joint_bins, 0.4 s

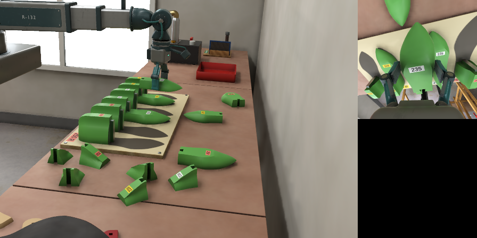R joints -6 92 79 79 0 -91 15, 667 60 123, 1 0 -100, -17 -99 0, 77. Torso joints 623. Camera 907 -1310 493, -11 94 -33, 99 14 5

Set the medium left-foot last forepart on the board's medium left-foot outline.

123 123 123 123 128 132 134 179 128
